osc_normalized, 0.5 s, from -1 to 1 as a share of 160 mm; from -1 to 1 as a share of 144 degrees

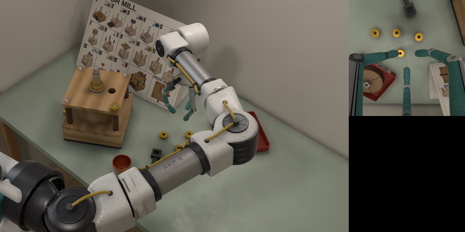R 658 -135 128, -1 1 -100, 61 79 0, 40, tips 0 -26 200, 23 13 199, -23 13 200. Camera -316 -581 1272, 61 29 -74, 50 -86 7

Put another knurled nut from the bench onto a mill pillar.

[0.086, -0.096, -0.391, -0.001, -0.001, 0.188, 0.54, 0.000, 0.000, 0.000, 0.000, 0.000, 0.000, 0.000, 0.000, 0.000]
